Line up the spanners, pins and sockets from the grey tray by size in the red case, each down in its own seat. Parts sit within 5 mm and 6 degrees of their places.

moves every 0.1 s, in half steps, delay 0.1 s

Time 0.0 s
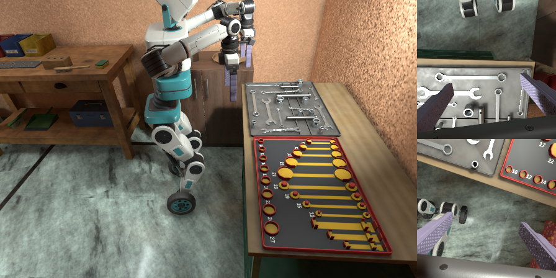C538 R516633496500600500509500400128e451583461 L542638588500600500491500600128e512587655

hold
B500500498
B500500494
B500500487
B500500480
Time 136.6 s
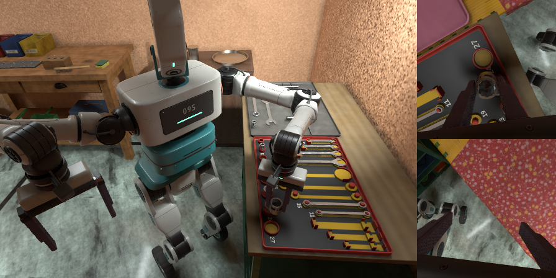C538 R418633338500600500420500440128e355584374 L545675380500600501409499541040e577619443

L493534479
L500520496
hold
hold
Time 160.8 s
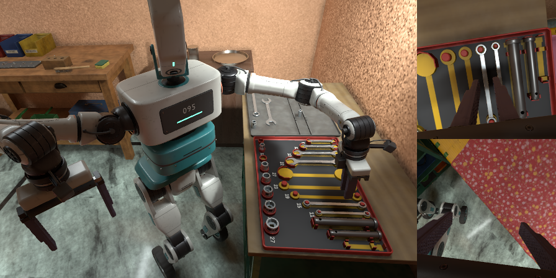C538 R418633338500600500420500440128e355584374 L604673392514599498492499400026e586619464

L500502627
L499502625
L499502625502498504500
L500502627
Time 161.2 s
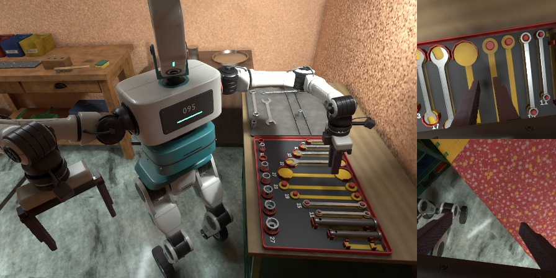C538 R418633338500600500420500440128e355584374 L604673420513599498492499400026e589619491

L501502626502500505500
L501500624
L499500625
L501500624
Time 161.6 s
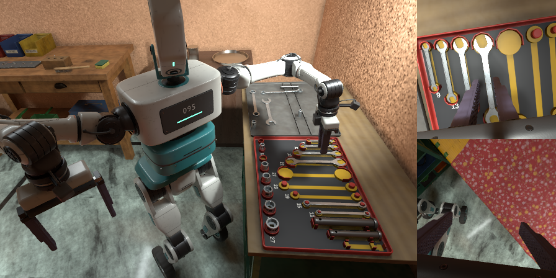C538 R418633338500600500420500440128e355584374 L604673447511599499492499400026e582616518

L501500624
L500500623502500504500e423470589
L499500625e416478581
L501500624
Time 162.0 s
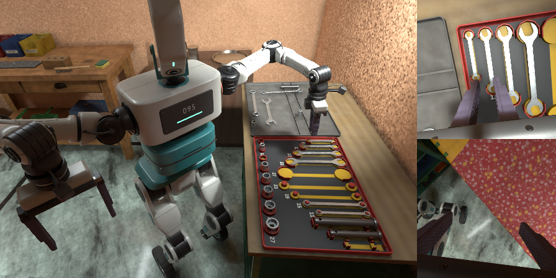C538 R418633338500600500420500440128e355584374 L603673474510600499492500400026e566608540

L501500624501498502500
L501500624
L501500624501500502500
L501500624501500502500e426494531
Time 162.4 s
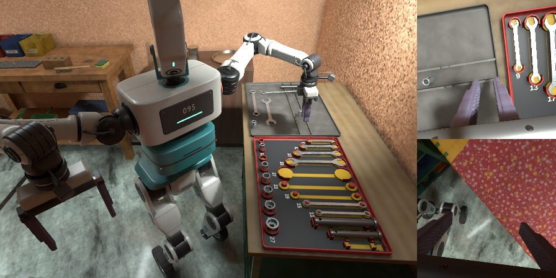C538 R418633338500600500420500440128e355584374 L603673502509600499493499400026e546603554

L500500623e433504526
L500500623503500501500e442498517
L499500625503500503500e453500512
L501500624
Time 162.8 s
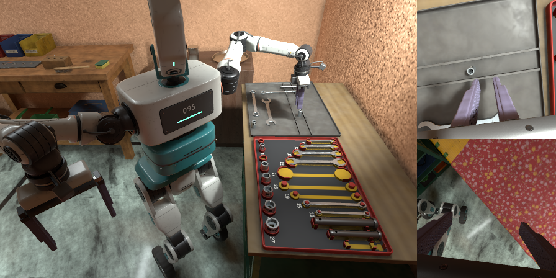C538 R418633338500600500420500440128e355584374 L603673529508600499493500400026e530602560

L501500624501500502500
L501500624
L501500624e488508503
L501500624503500501500e501514502
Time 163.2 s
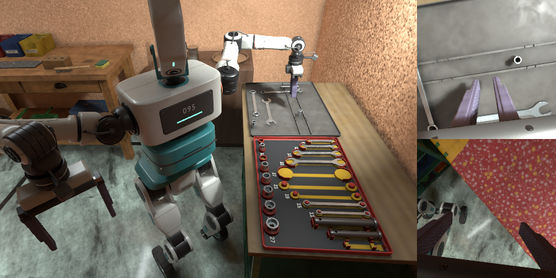C538 R418633338500600500420500440128e355584374 L602673556506600499493499400026e523603561

L501502624
L502504622503500501500
L502514613503500501500
L503524600
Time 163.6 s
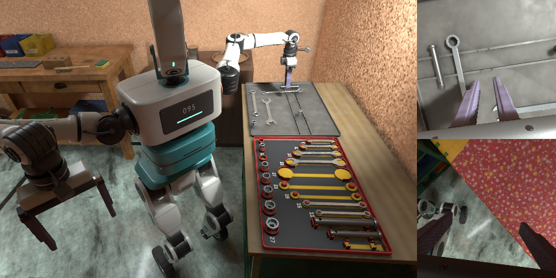C538 R418633338500600500420500440128e355584374 L602674583505600499493499400026e526605561

L502532569
L503534536
L504522514
L502508504
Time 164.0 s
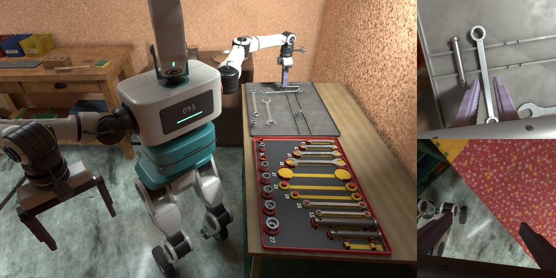C538 R418633338500600500420500440128e355584374 L601681596505600499493499400026e533609560

hold
hold
L502512499
L502524499
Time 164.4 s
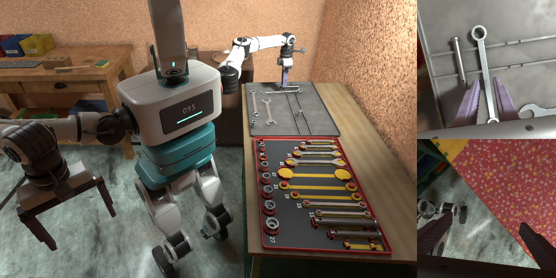C538 R418633338500600500420500440128e355584374 L602681596505600500493500400026e533609560

L502532499
L500536500
L501534502
L500528500e502522499
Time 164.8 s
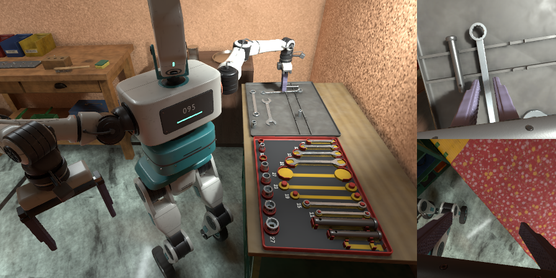C538 R418633338500600500420500440128e355584374 L602689596505600500493500400026e533612560

L500518500
L500510500500500500474
hold
L500502500
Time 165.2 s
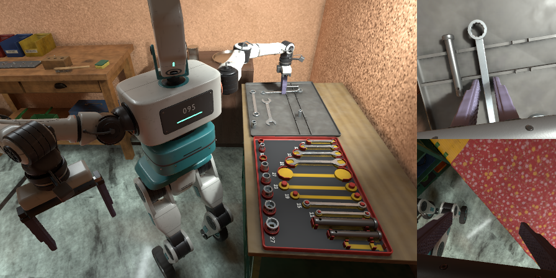C538 R418633338500600500420500440128e355584374 L602692596505600500493500400026e534615559

hold
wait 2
L500498500
L500490500
L500478500
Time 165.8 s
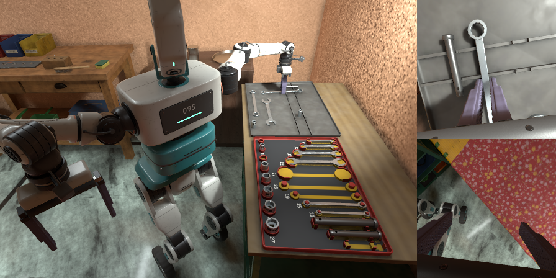C538 R418633338500600500420500440128e355584374 L602692596505600500493500400013e534615559

L500460500
L498442496
L498436481
L497440460
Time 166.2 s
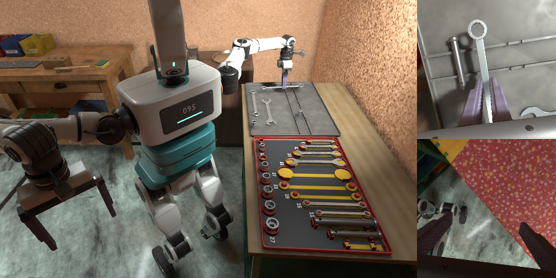C538 R418633338500600500420500440128e355584374 L602682596505600500493500400013e533611560

L498454426
L496470399499500503500e463482506
L497484385
L497494381
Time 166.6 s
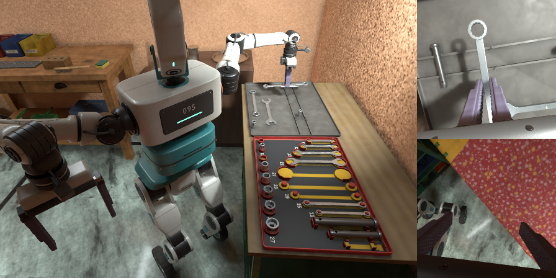C538 R418633338500600500420500440128e355584374 L601674578504600501493501400013e526605561

L496500379
L495500380e502496499
L496500379e514502498
L498500378
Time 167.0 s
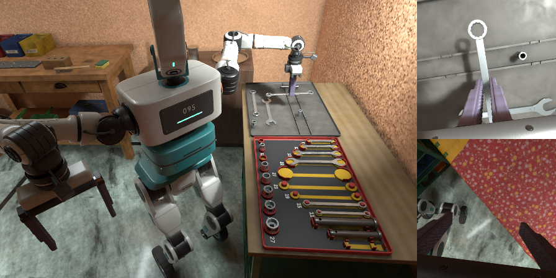C538 R418633338500600500420500440128e355584374 L601673552504600501493501400013e523602561

L496500379499500503500
L495500380
L497500381e549502487
L497500381498502501500e556508484
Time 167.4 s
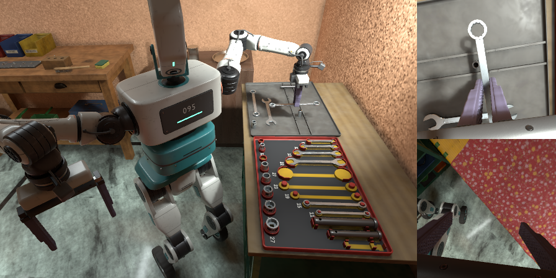C538 R418633338500600500420500440128e355584374 L600673526503600501493501400013e530600559

L497498381e565508478
L495498382e570506471
L495500382498500501500e576514464
L497500381
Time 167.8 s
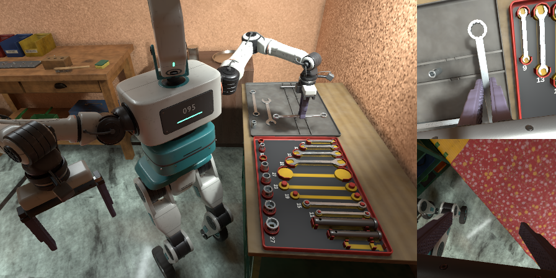C538 R418633338500600500420500440128e355584374 L600673500503600501492501400013e544602555

L497500381
L495498382498500501500
L495498382
L497500381
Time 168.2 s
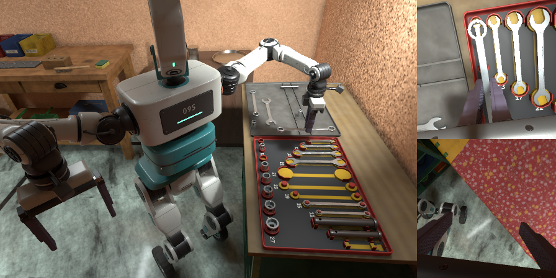C538 R418633338500600500420500440128e355584374 L599673477502600500492500400013e563606543

L497500381499500503500
L497498381
L495498380
L495500380e545526390
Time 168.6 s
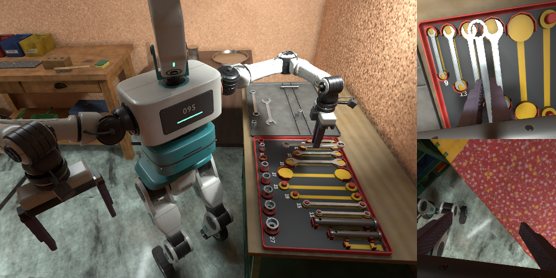C538 R418633338500600500420500440128e355584374 L599673447500600500492500400013e579615523

L497498381e534516391
L497500381500502500500
L495504382
L494512384
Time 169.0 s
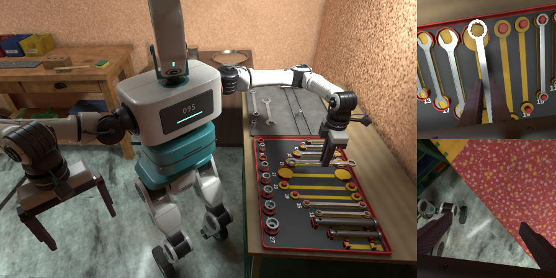C538 R418633338500600500420500440128e355584374 L598674421500600501492501400013e588620497

L496528399
L498542422
L500544456
L500538485
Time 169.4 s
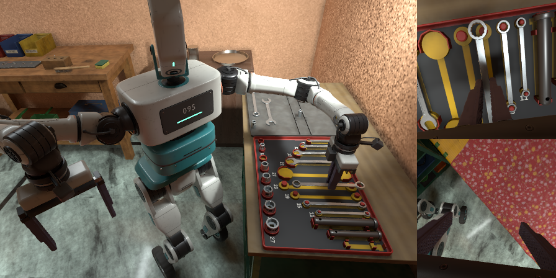C538 R418633338500600500420500440128e355584374 L598680401500600501492501400013e588623476

L501522497
L500506500498500501500
hold
hold
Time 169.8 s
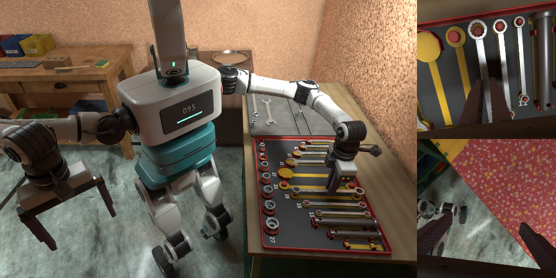C538 R418633338500600500420500440128e355584374 L598684400500600500492500400013e587625474

L499504503
L499512503
L500518500
L500520500
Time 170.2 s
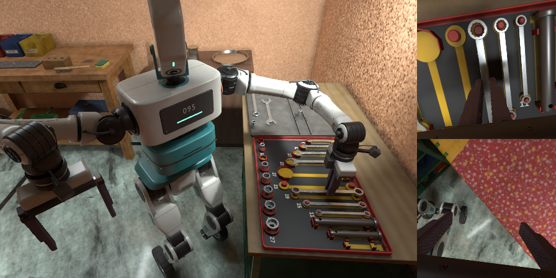C538 R418633338500600500420500440128e355584374 L598686401500600500492500400013e587626475

L500518500
L500514500
L500508500
L500504500500500500510
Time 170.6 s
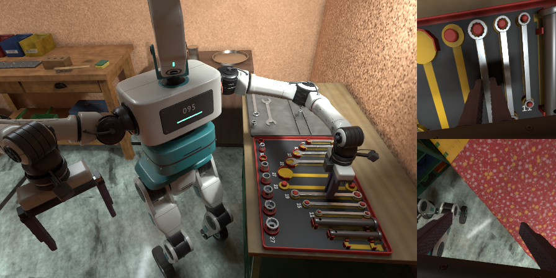C538 R418633338500600500420500440128e355584374 L598690401500600500492500400013e587627475

L500502500500500500507
hold
hold
hold
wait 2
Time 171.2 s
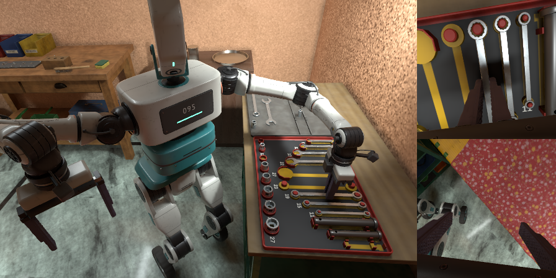C538 R418633338500600500420500440128e355584374 L598690401500600500492500400016e587628475

hold
L500498500
L500490500
L500480500
L500462500
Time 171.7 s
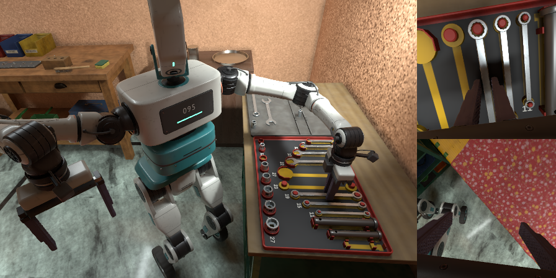C538 R418633338500600500420500440128e355584374 L598690401500600500492500400020e587627475

L502448504
L503442521
L502446545499500498500
L507460580500500496500
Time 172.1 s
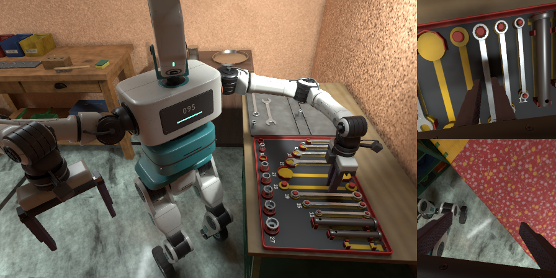C538 R418633338500600500420500440128e355584374 L598681401500600500492500400020e588624476

L511476609500500496507
L511490622500500496500
L511498622499500494500
L511502624502500495500
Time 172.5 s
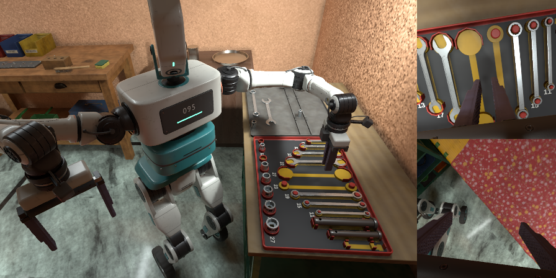C538 R418633338500600500420500440128e355584374 L600673420504600499492499400020e588620498

L511500624502500495500
L511500622500500496500
L511500624499500494500
L511500624499500494500e426464603
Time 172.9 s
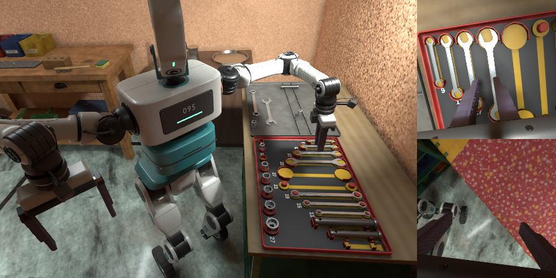C538 R418633338500600500420500440128e355584374 L602673451510600499492500400027e579614524

L511500624502498495500e417466594
L511500622500498496500
L511500624500500496500
L511500624501500493500
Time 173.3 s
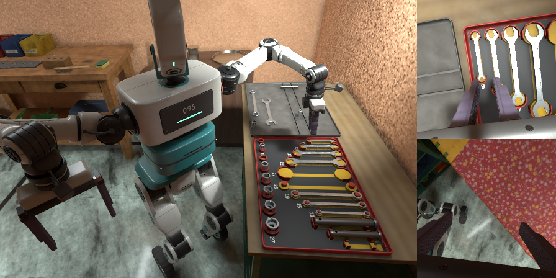C538 R418633338500600500420500440128e355584374 L604673474514599499492500400027e560606546

L511500624501500493500e403484552
L511500622499500494500e407492541
L513498623499498494500e414496532
L513498623501498493500e425498523
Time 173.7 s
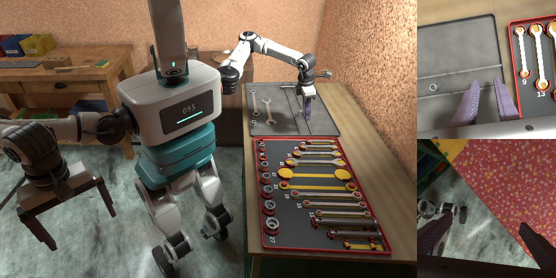C538 R418633338500600500420500440128e355584374 L606674502518598498492499400027e538601557

L511500622501500493500e431504518
L511500622501500493500e440510513
L511500624501500493500e449512509
L511500624501500493500e461512506
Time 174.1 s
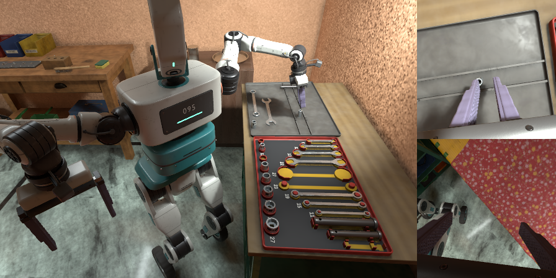C538 R418633338500600500420500440128e355584374 L608673532524597498493499400027e522602561

L511500624501500493500e474520505
L512500621499500494500
L511500622501498493500
L511500622501498493500
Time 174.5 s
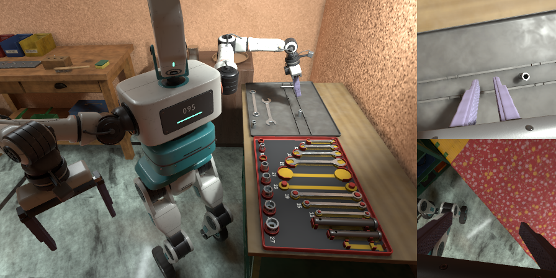C538 R418633338500600500420500440128e355584374 L610673559529596497493499400027e516606562

L513500623501500493500
L513502623501500493500e528526499
L512504621501500493500e544526496
L512512611502500495500e553520492
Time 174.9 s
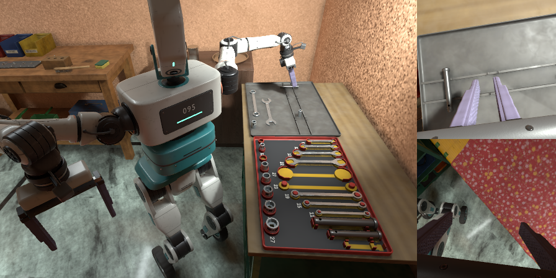C538 R418633338500600500420500440128e355584374 L613674586534594497493499400027e519611562

L512522595502500495500e562520486
L508528562e546518486
L504530533e528518490
L504516514504498498500
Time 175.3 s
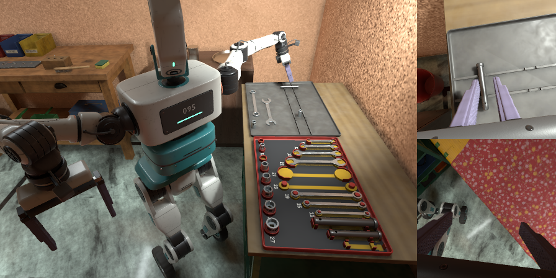C538 R418633338500600500420500440128e355584374 L614678606537593496493499400027e532615560

L503504503
hold
hold
hold
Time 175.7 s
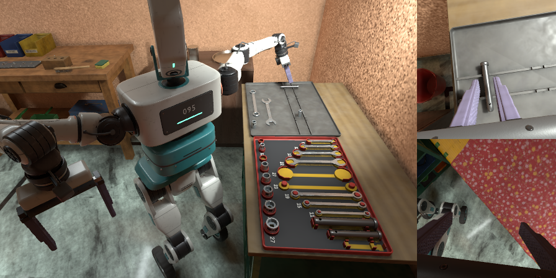C538 R418633338500600500420500440128e355584374 L614680608538593498494500400027e533617560

hold
L500510500
L500522500
L501530502
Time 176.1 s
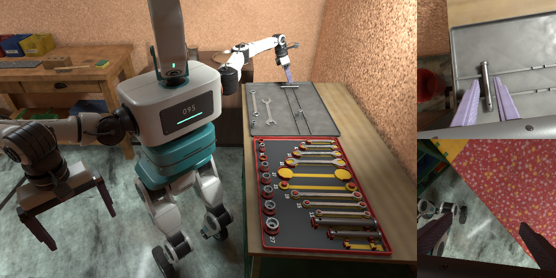C538 R418633338500600500420500440128e355584374 L614681608538593498494500400027e532617560

L500532500
L500530500
L500526500
L500518500
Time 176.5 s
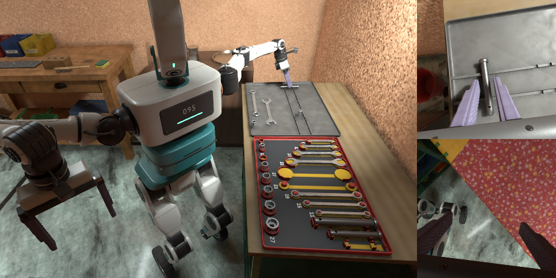C538 R418633338500600500420500440128e355584374 L614688608538593498494500400027e533621559

L500510500500500500473
L498504501
hold
L500500500
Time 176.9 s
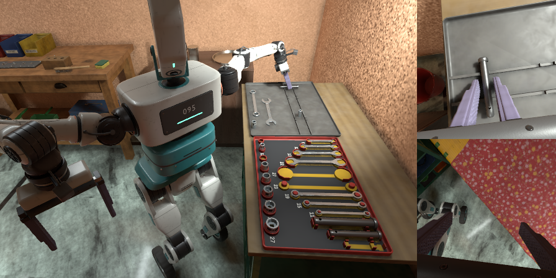C538 R418633338500600500420500440128e355584374 L614690608538593498494500400024e533622559

hold
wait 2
L500496500
L500492500
L500482500
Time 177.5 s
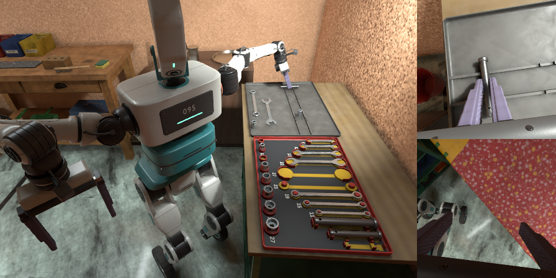C538 R418633338500600500420500440128e355584374 L614690608538593498494500400013e533622559

L499474498
L499458492
L500446480
L500444450
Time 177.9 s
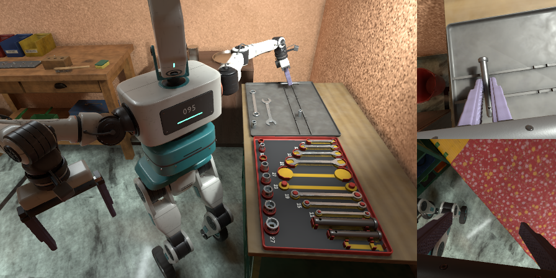C538 R418633338500600500420500440128e355584374 L614685608538593498494500400013e532619560

L497448418e439474516
L495464395
L495482382
L497494375
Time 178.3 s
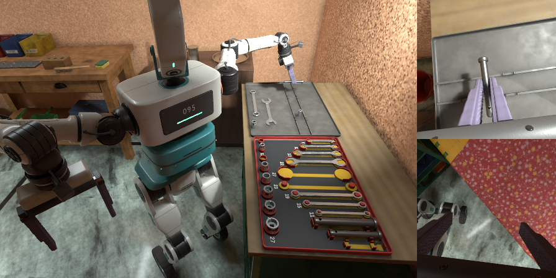C538 R418633338500600500420500440128e355584374 L614674588538593499494501400013e520613562

L496500373e472488501
L496500373496502502500e485490500
L497500375e496490500
L497500375
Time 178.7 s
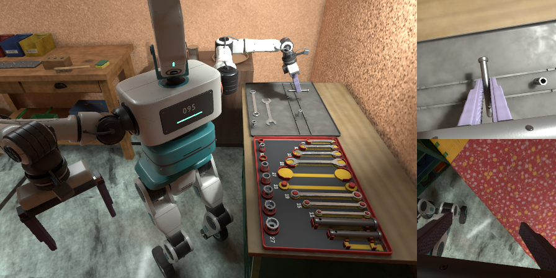C538 R418633338500600500420500440128e355584374 L613673561537593498494500400013e513609563

L497500375
L495500375e525486498
L496500377e538494496
L497498376e553490492
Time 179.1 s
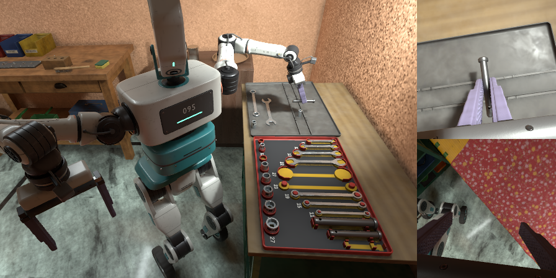C538 R418633338500600500420500440128e355584374 L613674534537593498493500400013e516605562

L497498375e561492490
L495500375e570500486
L496500377e581502479
L496500377500502500500e595506467
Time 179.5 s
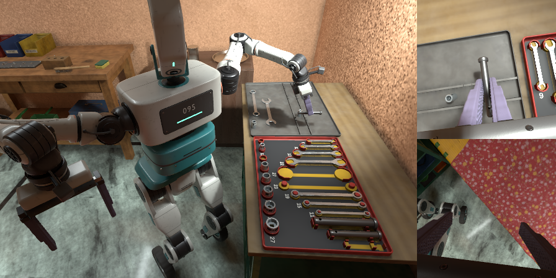C538 R418633338500600500420500440128e355584374 L612673506537593498493500400013e530604560

L497498376e601514457
L497498376
L495500375497500499500
L495500375
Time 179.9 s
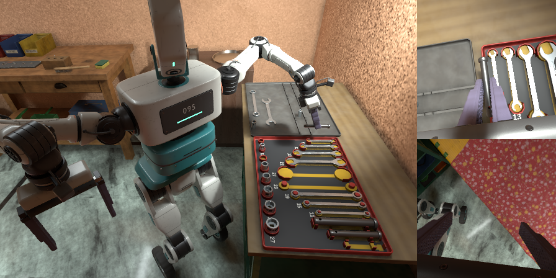C538 R418633338500600500420500440128e355584374 L612673479537593498492500400013e552606551

L496498377
L495500375
L495500375
L495498375
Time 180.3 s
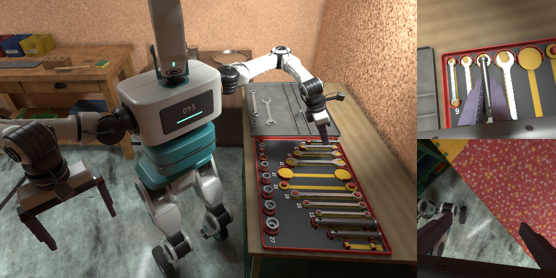C538 R418633338500600500420500440128e355584374 L611674452537593497493500400013e574612531

L497498375
L497498375e541518377
L495500375
L495498375
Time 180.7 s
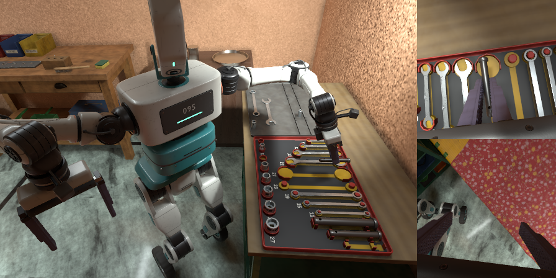C538 R418633338500600500420500440128e355584374 L611673425537593497493500400013e587618505

L495500375
L495500375
L495498375497502499500
L495498375
